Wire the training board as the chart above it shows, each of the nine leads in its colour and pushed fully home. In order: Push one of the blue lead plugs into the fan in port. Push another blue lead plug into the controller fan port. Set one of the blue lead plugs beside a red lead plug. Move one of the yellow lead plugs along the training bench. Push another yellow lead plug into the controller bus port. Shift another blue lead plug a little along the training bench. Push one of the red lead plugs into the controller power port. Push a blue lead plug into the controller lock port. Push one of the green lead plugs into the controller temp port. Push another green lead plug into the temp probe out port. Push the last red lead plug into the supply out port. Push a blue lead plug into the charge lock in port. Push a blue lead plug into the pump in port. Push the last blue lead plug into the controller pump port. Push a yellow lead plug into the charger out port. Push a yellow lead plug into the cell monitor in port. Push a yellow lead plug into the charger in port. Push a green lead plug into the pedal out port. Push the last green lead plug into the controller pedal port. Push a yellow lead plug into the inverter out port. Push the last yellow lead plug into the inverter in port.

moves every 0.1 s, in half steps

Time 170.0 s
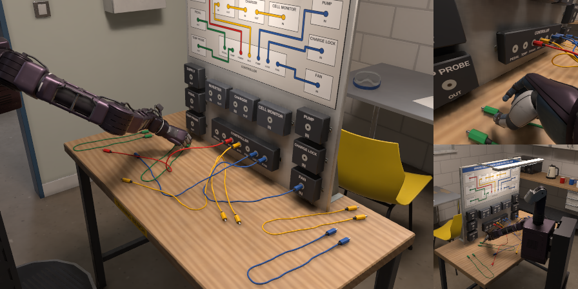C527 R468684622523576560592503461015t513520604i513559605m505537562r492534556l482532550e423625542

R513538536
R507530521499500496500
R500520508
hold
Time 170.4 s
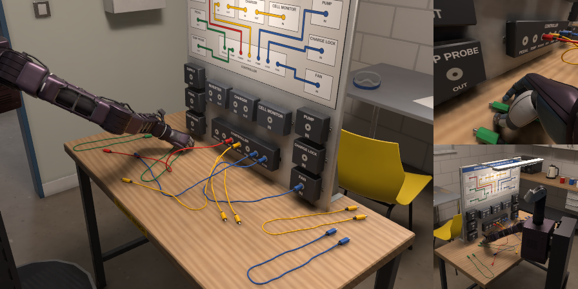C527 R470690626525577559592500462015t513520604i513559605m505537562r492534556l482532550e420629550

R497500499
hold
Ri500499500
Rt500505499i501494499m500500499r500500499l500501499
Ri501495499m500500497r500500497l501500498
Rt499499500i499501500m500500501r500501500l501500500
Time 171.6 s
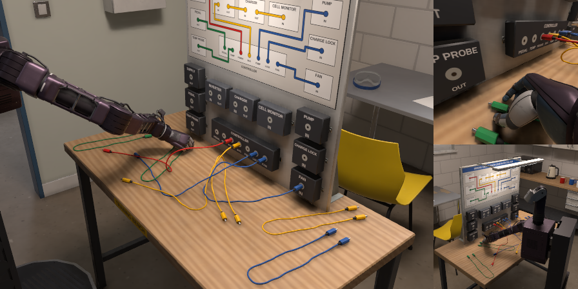C527 R470690625525577559592500462015t513520605i513558606m505536562r492534555l482533550e420629550

hold
Rt499506500i500494500
Rt499504500i500493500
Rt500504500i501494500
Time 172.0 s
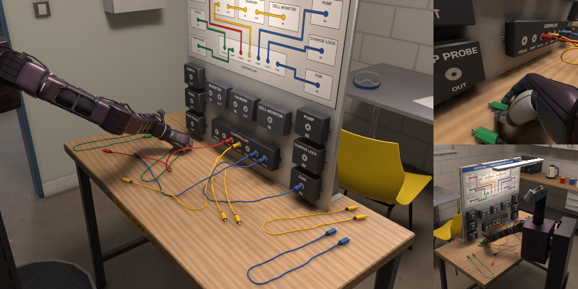C527 R470690625525577559592500462006t513525605i513552606m505536562r492534555l482533550e420629550

Rt500505500i501493500
Rt500505499i501493498
Rt501514495i503485494m500500498r500500498l501500498
Rt502521491i504479489m500500497
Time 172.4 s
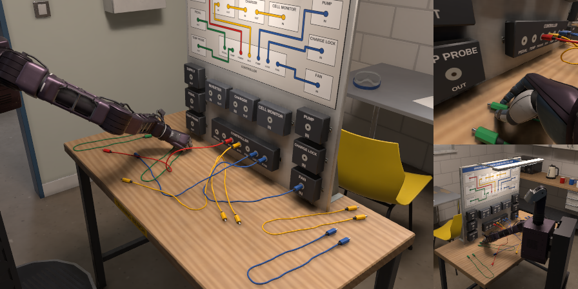C527 R470690625525577559592500462004t513526605i514548606m505537562r492534555l482533550e420629550

Rt501515495i502488495r500500497
Rt500512496i500491496m500500497l501500498
Rr500500498
Rt501511496m500500497r500500498l500500498
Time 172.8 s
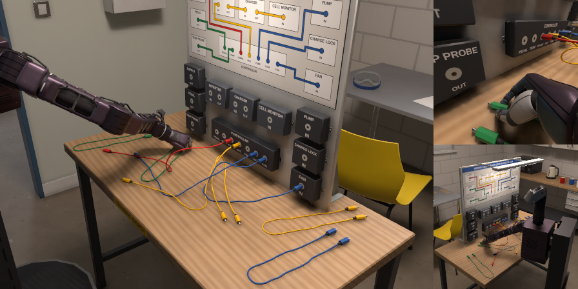C527 R470690625525577559592500462003t513527604i513548605m505537558r492534552l483533547e420629550

R496496499r500500498l500500498
R492490496
R490486495t501511497m500500497r500500498l500500498
R486478490
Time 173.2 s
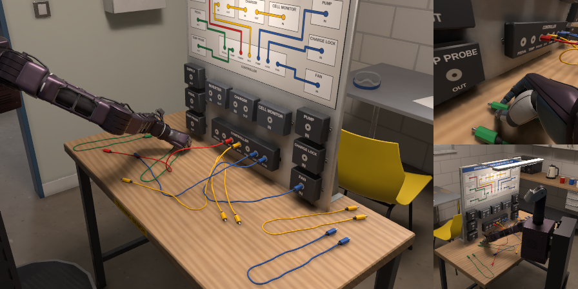C527 R469689625525577559592500462003t513527604i513548605m506537556r492533550l482533545e420628549

R479468486
R470450478501500502500m500501498r500501499l500501499
R459434469502500508500t501513496i502489496
R451418463506500513500t501515495i502487495e523452434
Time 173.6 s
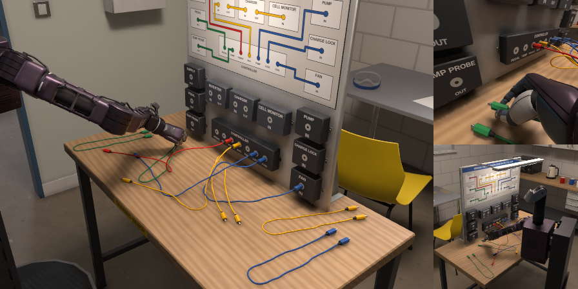C527 R464680621523577560592502461004t513527604i513548605m506538553r492534548l482534544e423624541

R447412458508500518500t502517494i503484494r499501499l500501499e522444430
R459416448511504522500t502519493i503482493e517440428
R477424434512512526500t503521492i504480491
R505444423513524527500t504523491i502478489r500501499
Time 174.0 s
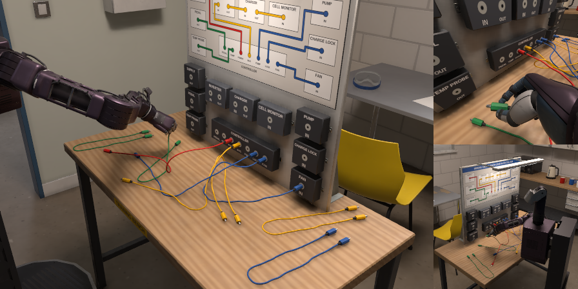C527 R456664611515575564589517459003t511528604i517548606m506538553r491535547l482535543e426613527

R534468414512532526500
R554488412513538521500t506523490
R564498411514540519500t505517494i503485494
R566502415513542515500t504511497i501491497r500501500
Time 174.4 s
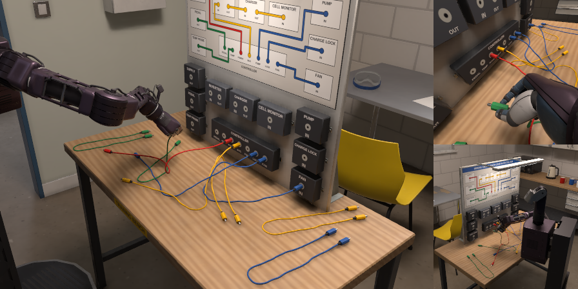C527 R465660594520572567573535441003t513527604i514548605m506538553r491536547l482535543e425605515

R569504420509542510500
R571508446495534497500i500490496
R568518489475520481500
R565524528461510470500t500512496i502489496e517550587
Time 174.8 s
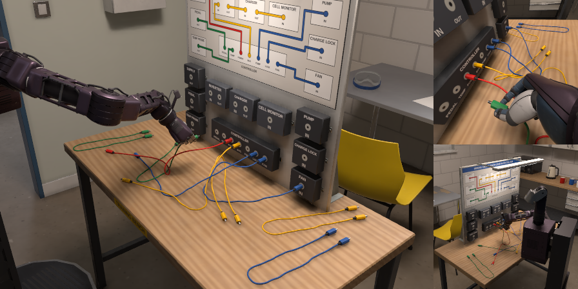C527 R480662582535572560559533426004t515527604i514548606m506538553r492536547l482535543e425606515

R562528550453504464500t500515495i502486495
R557522554461500468500t501517494i503484493
R548516548474500479500t501519493i503482492
R533506534488500489500t502521491i503479490
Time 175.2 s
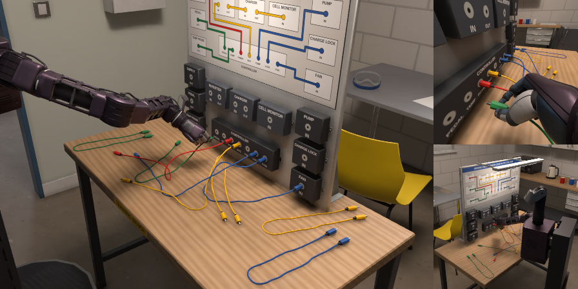C527 R492667591550577540561502421003t514527604i518548606m506538553r492536547l482535543e427615534

R516500518t503523490i500477488
hold
Rt505516494i502485493
Rt504510497i501491497
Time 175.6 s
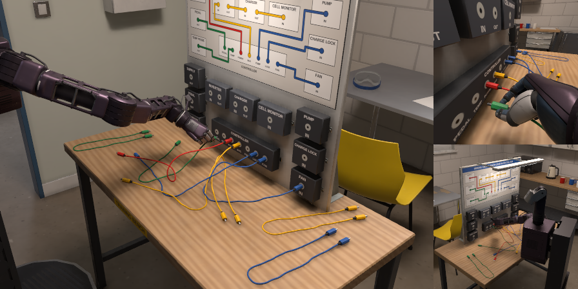C527 R494668593551577539561500421003t513527604i515548605m506538553r492536547l482535543e427616538

hold
Ri499489496
R499498503t501510497
hold
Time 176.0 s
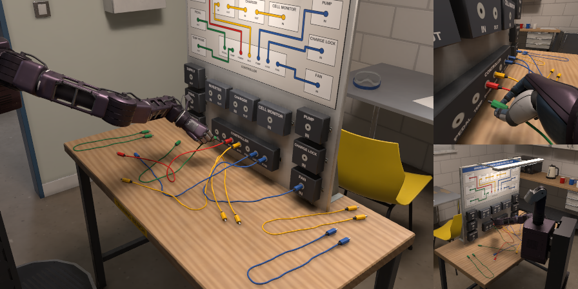C527 R494668593551577539561500421004t516527604i513549606m506538553r492536547l482535543e427616538

hold
hold
hold
hold
R516498512494492506500t500512497i502488496
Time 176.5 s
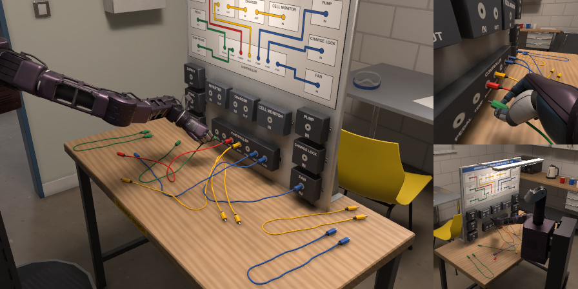C527 R494667593551577539561500421004t515527604i513549606m506538552r492536547l482535543e427616538

R532498522490486514500t500512496
R530498522t500514496i502486495
R517498514t500517494i503483493
R509498508t501519493i504480491
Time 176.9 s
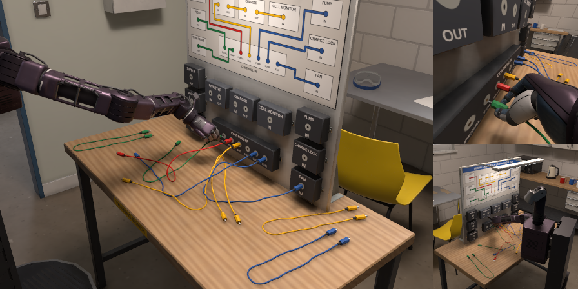C527 R500668597544581538566500425003t515528604i513549606m506538552r492536547l482535543e427616544

R506496506500498500500t500512496i502487495
R502496508
R503494510t501513495i503486494
R504496511t501516494i503483493
